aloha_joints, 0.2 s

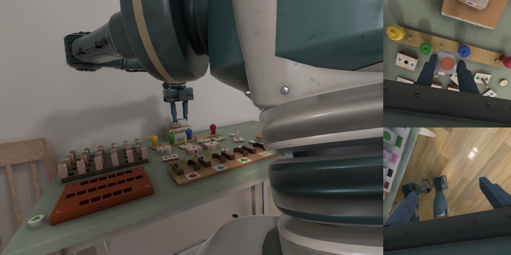R joints 106 63 -85 115 -74 105 -125, 384 -271 235, 0 0 -100, 0 -100 0, 110. L joints 108 76 -111 110 -93 84 -100, 414 396 106, 6 7 -100, 73 -68 0, 36. Torso joints 322. Base. Camera -239 80 211, 91 37 -20, 36 -93 -10
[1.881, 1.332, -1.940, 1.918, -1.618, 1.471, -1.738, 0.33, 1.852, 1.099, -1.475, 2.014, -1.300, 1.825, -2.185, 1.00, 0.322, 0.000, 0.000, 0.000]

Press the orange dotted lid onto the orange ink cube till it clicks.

[1.887, 1.218, -1.957, 1.985, -1.597, 1.446, -1.565, 0.24, 1.852, 1.100, -1.476, 2.015, -1.300, 1.824, -2.186, 1.00, 0.322, 0.000, 0.000, 0.000]
